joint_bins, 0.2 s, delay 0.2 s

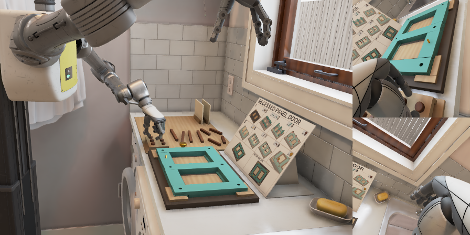R joints 79 74 -38 93 -104 95 -141, 626 -315 528, 0 0 -100, 99 -11 0, 104, tips 9 -10 133, 25 112 135, 7 113 135, -11 113 131. L joints 11 64 -55 137 19 -54 40, 420 214 61, 0 0 -100, -80 60 0, 16, tips 16 -28 122, 18 -72 124, 7 -47 80, -11 -43 72. Torso joints 915. Base. Camera 424 -1147 560, 7 96 -28, 100 -6 5

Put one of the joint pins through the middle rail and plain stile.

128 128 128 128 128 128 128 255 128 128 128 128 128 128 128 128 128 128 128 128 128 127 128 127 128 128 128 28 128 131 129 127 124 130 128 128 129 128 128 129 128 128 128 128
